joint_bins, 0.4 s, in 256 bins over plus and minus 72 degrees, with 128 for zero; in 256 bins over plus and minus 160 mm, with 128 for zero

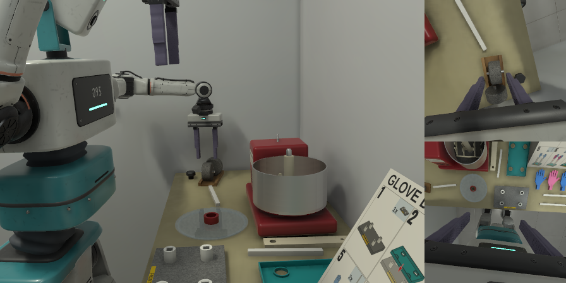R joints 153 0 -103 74 -27 98 -109, 300 56 1285, 0 0 -100, 0 -100 0, 128. L joints 94 99 -101 88 89 -84 -108, 308 628 911, 0 0 -100, -99 11 0, 56. Torso joints 384. Base. Camera 476 -790 1281, -10 97 -22, 99 9 -5

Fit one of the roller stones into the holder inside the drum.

128 128 128 128 128 128 128 255 127 128 127 128 128 130 128 112 128 128 128 128
